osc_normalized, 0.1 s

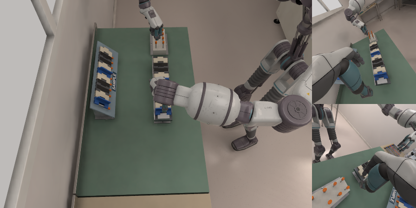R 662 -335 186, 1 0 -100, -20 98 0, 9, tips 21 38 153, 24 79 155, 9 54 93. L 800 126 268, 0 0 -100, 3 100 0, 94, tips 21 0 153, 30 -115 155, 6 -115 155. Base. Camera 1047 733 1282, -18 -49 -85, -94 33 1

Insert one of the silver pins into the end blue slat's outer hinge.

[0.000, 0.000, 0.000, 0.000, 0.000, 0.000, 0.86, 0.000, 0.000, 0.000, 0.000, 0.000, 0.000, 0.000, 0.000, 0.000, 0.000, 0.000, 0.000, 0.000, 0.000, 0.000, -0.59, 0.000, 0.000, 0.000, 0.000, 0.000, 0.000, 0.000, 0.000, 0.000, -0.045, -0.082, 0.020]
